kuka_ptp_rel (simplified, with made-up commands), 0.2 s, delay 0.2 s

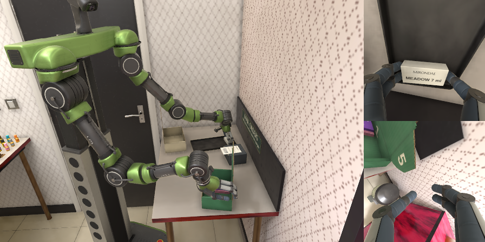R joints -6 19 91 15 -103 -2, 678 -92 1064, 69 33 -64, 68 -2 73, 30, tips 0 -24 145, 12 23 146, -12 23 146. L joints 37 31 46 -41 -69 -77, 526 632 882, 18 10 -98, -55 84 -2, 81, tips 0 49 145, 12 -50 146, -12 -49 146. Torso joints 776. Base. Camera 809 -844 1797, -35 82 -45, 93 36 -6

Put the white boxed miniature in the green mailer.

R: GRIP(29.9)
L: GRIP(64.4)
L: SET_thumb({thumb_x 0.0, thumb_y -13.1, thumb_z -0.1})
L: SET_index({index_x 0.0, index_y 4.5, index_z -0.2})
L: SET_middle({middle_x 0.0, middle_y 9.2, middle_z 0.0})
